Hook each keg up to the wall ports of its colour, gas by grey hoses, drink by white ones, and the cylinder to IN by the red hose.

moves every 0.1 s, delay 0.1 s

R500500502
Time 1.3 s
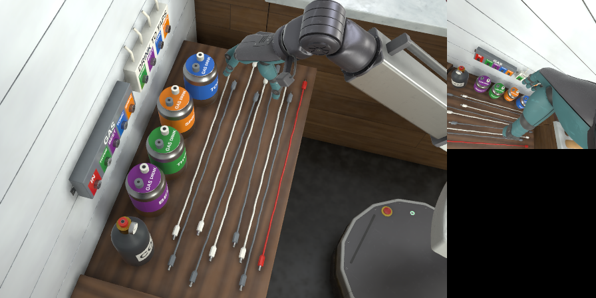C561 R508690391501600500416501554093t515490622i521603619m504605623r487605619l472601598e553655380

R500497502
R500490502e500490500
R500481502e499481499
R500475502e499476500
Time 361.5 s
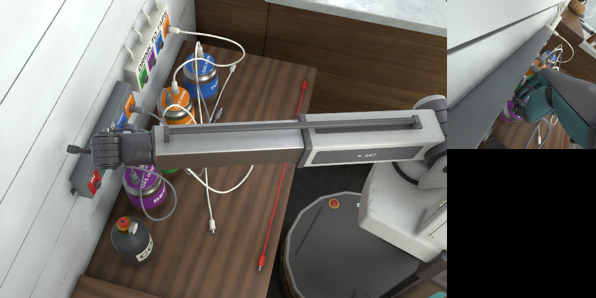C561 R422775391481597487519517597012t513533622i523560622m507560623r492528564l483531556e455724373

R498500502t506517494i499492498m498489495
R500500502t503507498i500497499m499495498r500500499
R501500501t499500500i500501500m501500500r500499500l501500500
R503500500500501500500t499500500m501501500r499500500l499500500
R509501498500505499500t500500499i500501500r500500499l499500500
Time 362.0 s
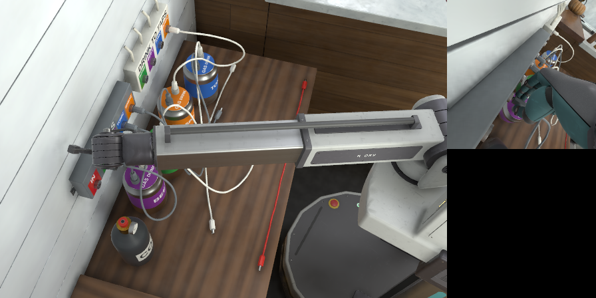C561 R423775391481597487519517597015t513532622i523562622m507561623r492528564l483531556e456724373

R515502497499508499500t500499500i500501500m500501500r500501500l500500501
R512502498499506499500t500498500i500502500m500502500l501500500
Rt500497500i500502500
Rt501498500i500503501m500504500r500500503l500500502
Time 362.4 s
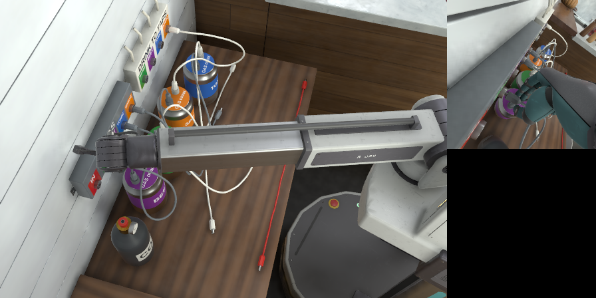C561 R427776389481597488527517595019t513530622i523564622m507563623r492529565l483531556e457724371

Rm499503500r499501506l500500509
Rt502503500i501501500m499496499r499503513l499502514
R500499501t502506500i501497499m499494499
Ri501494499m500494500
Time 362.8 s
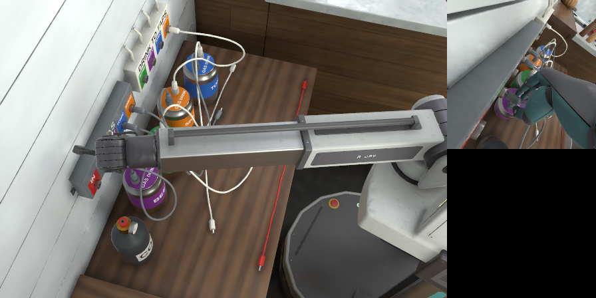C561 R427776389481597488527517595017t514532622i524565623m506561623r491531577l482532568e457724371

Rt501505500i500497500m500496500
Rt500499500i500498500m500496500
Ri499503500m500495500
Rm500495500
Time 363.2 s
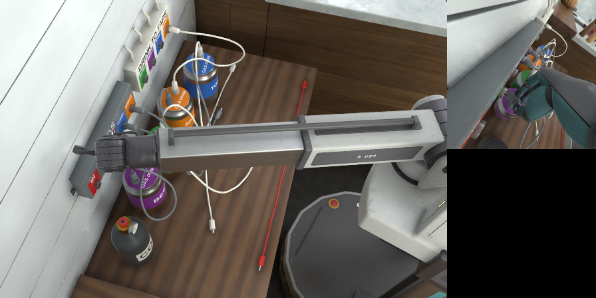C561 R427776389481597488527517595013t515532622i524562623m507557623r491532578l482533570e457724371

Rm500494500
Rm500494500
Ri500502500m500493499
Rt501509498i500498500m499494497r500500499
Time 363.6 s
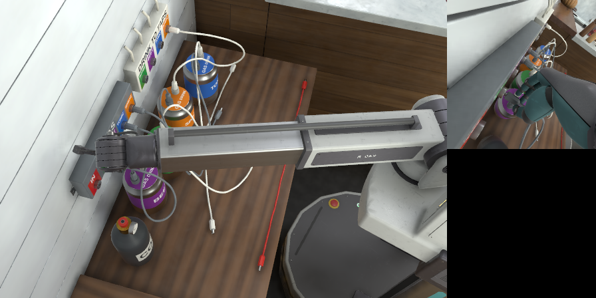C561 R427776390481597488527517595013t514531622i523565623m507553624r491532578l482533570e457724371

Rt503527489i499489497m498487492r500499496l501499498
Rt506541477i498479494m497479486l501499496
Rt508542474i497480493m497476484r500499496l502499496
Rt509544471i497481493m497474483r500499496l502500496
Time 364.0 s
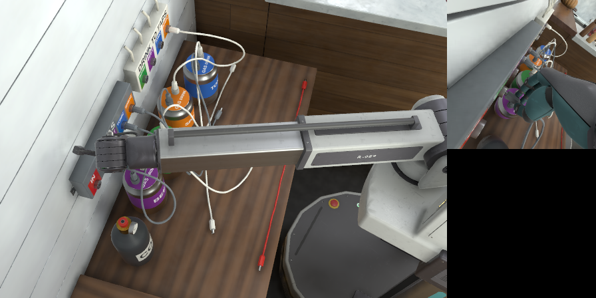C561 R427776389481597488527517595006t514535621i523559622m506552623r491531575l482532567e457724371

Rt509544470i497481492r500499496l502500496
Rt509544470i498480492m497473483r500499496l501499496
Rt509545469i497479492m496472482r500499496l501499496
Rr500499496l500499496
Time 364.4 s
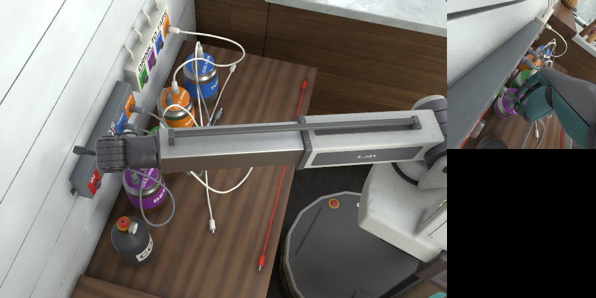C561 R427776390481597488527517595005t514536622i527558622m506552624r492530571l483531561e458724371

Rm496472481r500499496
Rt509546468i496478491m496471481r500499496l500500498
Rr500500496l500501498
R499500502r500500496
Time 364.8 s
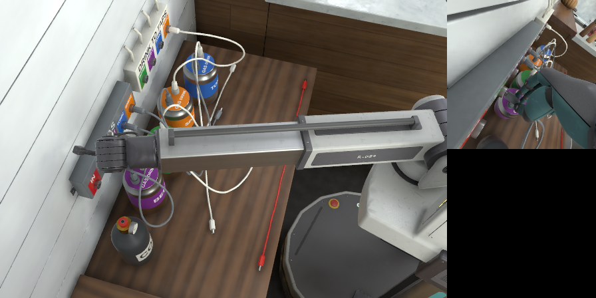C561 R427776389481597488526517595005t514535622i523558622m506551624r492528567l483530558e457724371

R497499503t509547468m496472481
R496499503i497478491r500500497l501500500
R494499503
R492499504
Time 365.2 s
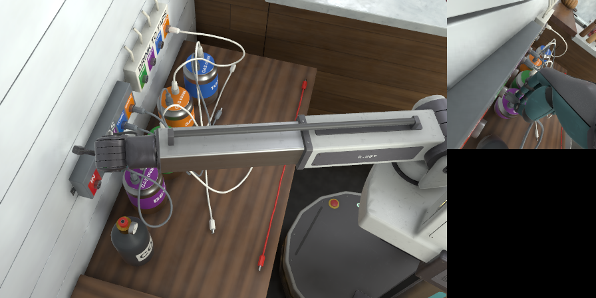C561 R427776389482597488526517595005t514535622i523558622m506551624r492529564l483531556e457724371

R490499505
R488499506
R487500506
R488500505
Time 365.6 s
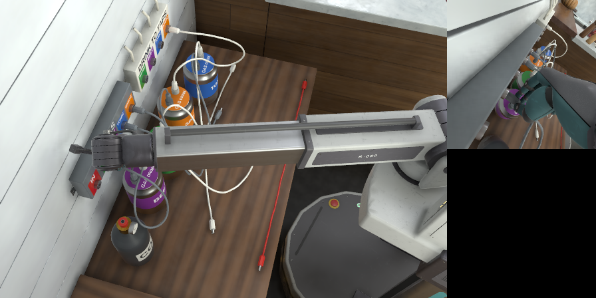C561 R425775390482598487527517595005t513535622i522559622m506551624r492529564l483531556e455724372

hold
R490500504
R494500503
R497501502
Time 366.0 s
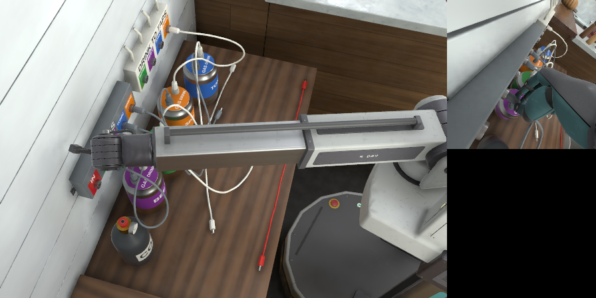C561 R426775390482598487526517595005t513535622i522558622m506551624r492529564l483531556e455724372

hold
hold
hold
R497500502
R498500502t507539478i498483494m498480487r500500502l500500502
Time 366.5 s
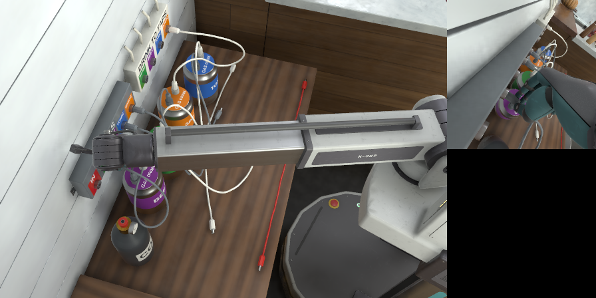C561 R426775390482598487526517595005t513535622i523558622m506551624r492529564l483531556e455724372

R499500502t503516493i500496499m500500497r500501506l500500508
Rt502497500i501506501m500513499r499503513l500501512
R499500502t502493500i500508501m500515499l499501508
R500500502t502492501i500507501m500514499
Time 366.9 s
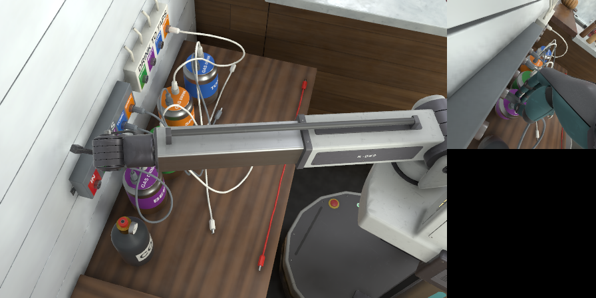C561 R426776390481597488527517595015t514533622i524563623m506562623r491531576l483532566e456724372

Rt502493500i500504500m500506499l499501505
Rt500498500i500501500m500501500r500500501
hold
Rt500501500m500499500
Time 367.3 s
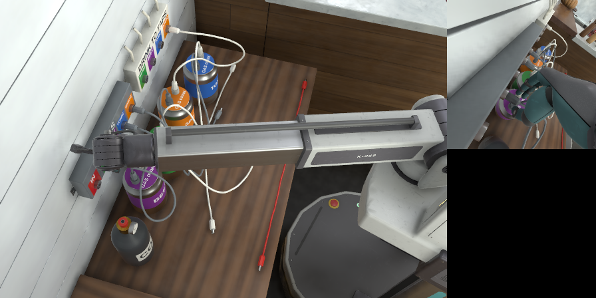C561 R426776390481597488527517595025t515527622i524567623m506568623r491531578l482532570e456724372

Rt500501500m500499500
hold
hold
hold
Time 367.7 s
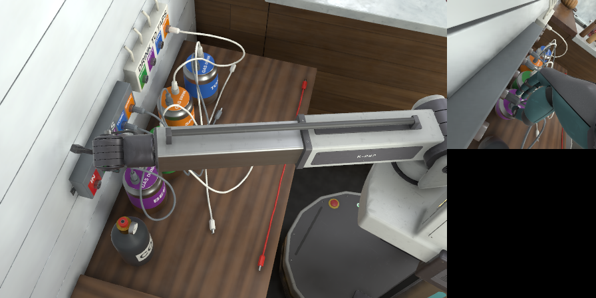C561 R426776390481597488527517595024t515528622i524567623m506567623r491531579l482532570e456724372

hold
hold
R504493501500500501500t500498500i500501500m500502500
R509486502500501503500
R523475505499504506500
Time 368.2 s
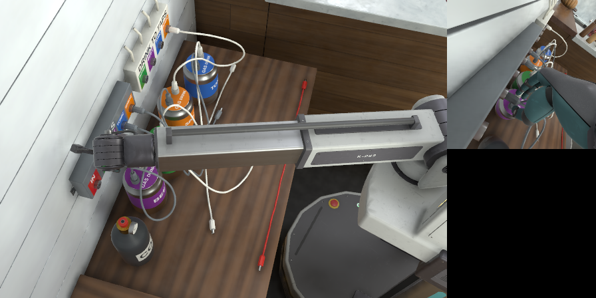C561 R426775390481597488527517595024t515528622i524567623m506567623r491531579l482532570e457723372

R537467509498507509500i500501500
R550466515496513511500
R558472521495518512500
R562484528496520511500
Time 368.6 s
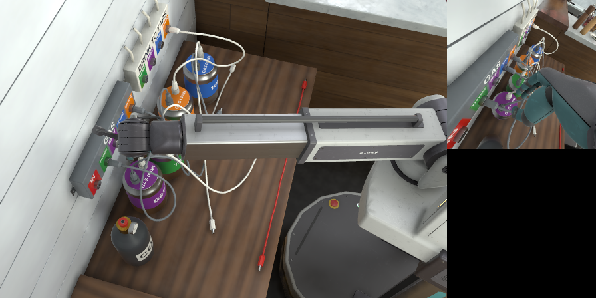C561 R443761394465593488537525589027t515526622i524569623m506568623r491531579l482532570e482711377

R562496533497520509500
R560505537497520507500
R558510539497520505500
R558513540497521504500
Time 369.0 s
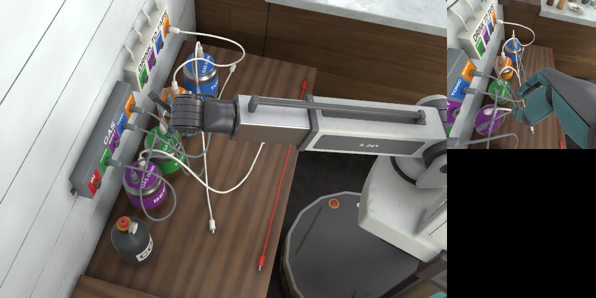C561 R469759408450587496557536574028t515526622i524569623m506569623r491531579l482532570e508712389

R557514539497521504500
R558515539498521503500
R555518538498521501500
R546530536498521498500
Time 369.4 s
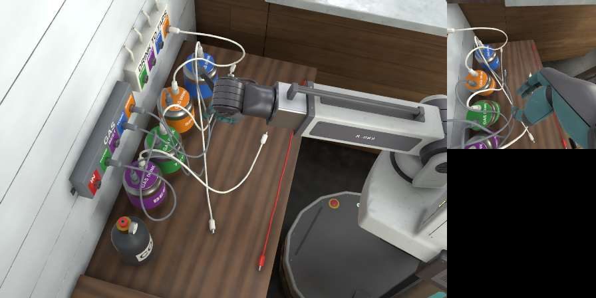C561 R490764422445583507571542556028t515526622i524569623m506569623r491531579l482532570e523716398

R535542533498521495500
R529553526498519492500
R528558519497516490500
R530559515497514488500
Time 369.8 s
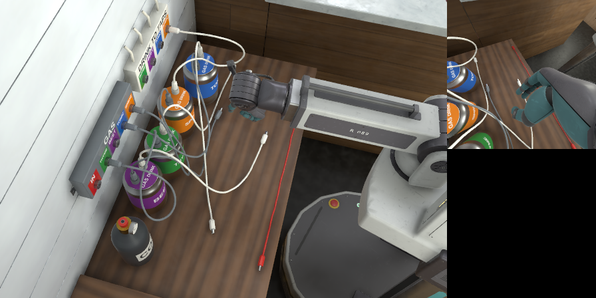C561 R509783436456587521588538529028t515526622i524569623m506569623r491531579l482532570e532734410

R534557515498514487500
R537554516498513488500
R540552516497513488500
R540550518497513488500
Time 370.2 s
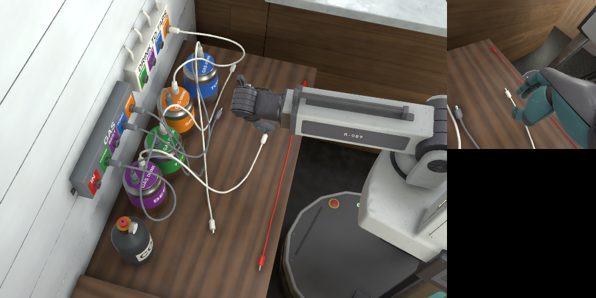C561 R525808442475594524597523509028t515526622i524569623m506569623r491531579l482532570e534754418

R535549519497512488500
R514546515497509490500
R493543510498505492500
R485531506499501494500
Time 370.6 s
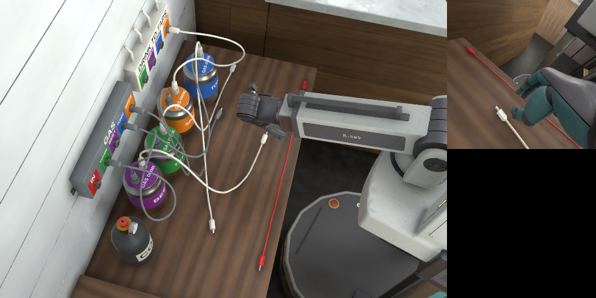C561 R536829448494597523599508494028t515526622i524569623m506569623r491531579l482532570e531773427

R489519504499500496500
R495508502
hold
hold
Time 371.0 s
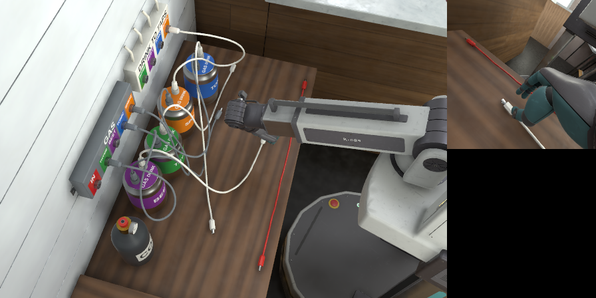C561 R532836449499598522600503493028t515526622i524569623m506569623r491531579l482532570e526778428

hold
R500504502t500498500i500502500m500502500
R500509503
R499515504500501500500
R499519505
